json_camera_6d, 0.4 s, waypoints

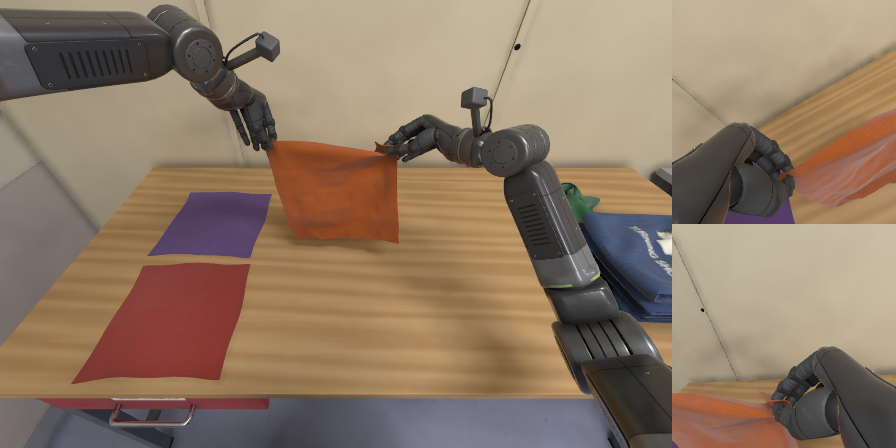R 112 -152 578, -80 25 54, 12 -82 56, 0, tips 15 44 123, 21 55 126, 4 54 125, -13 49 122, -27 51 109. L -135 -158 569, 21 74 64, -4 66 -75, 0, tips 15 -45 122, 22 -57 125, 4 -53 123, -13 -52 122, -28 -53 109. Base. Head 0 41. Camera 1397, 0 -73 -69
{"right": {"position": [0.112, -0.152, 0.578], "rotation": [-0.588, -0.517, -0.622, 0.123, -0.817, 0.563], "gripper": 0.000, "thumb": [0.015, 0.044, 0.123], "index": [0.021, 0.055, 0.126], "middle": [0.004, 0.054, 0.125], "ring": [-0.013, 0.049, 0.122], "little": [-0.027, 0.051, 0.109]}, "left": {"position": [-0.135, -0.158, 0.569], "rotation": [0.977, -0.134, -0.168, -0.038, 0.662, -0.748], "gripper": 0.000, "thumb": [0.015, -0.045, 0.122], "index": [0.022, -0.057, 0.125], "middle": [0.004, -0.053, 0.123], "ring": [-0.013, -0.052, 0.122], "little": [-0.028, -0.053, 0.109]}, "base": [0.000, 0.000, 0.000], "head": [0.001, 0.721]}

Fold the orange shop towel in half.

{"right": {"position": [0.112, -0.178, 0.619], "rotation": [-0.656, -0.531, -0.536, 0.099, -0.765, 0.637], "gripper": 0.000, "thumb": [0.017, 0.060, 0.117], "index": [0.020, 0.045, 0.122], "middle": [0.005, 0.051, 0.124], "ring": [-0.013, 0.050, 0.122], "little": [-0.027, 0.052, 0.109]}, "left": {"position": [-0.134, -0.188, 0.608], "rotation": [0.977, -0.124, -0.171, -0.040, 0.686, -0.726], "gripper": 0.000, "thumb": [0.017, -0.059, 0.115], "index": [0.021, -0.046, 0.121], "middle": [0.004, -0.051, 0.123], "ring": [-0.013, -0.051, 0.122], "little": [-0.028, -0.053, 0.109]}, "base": [0.000, 0.000, 0.000], "head": [0.001, 0.721]}
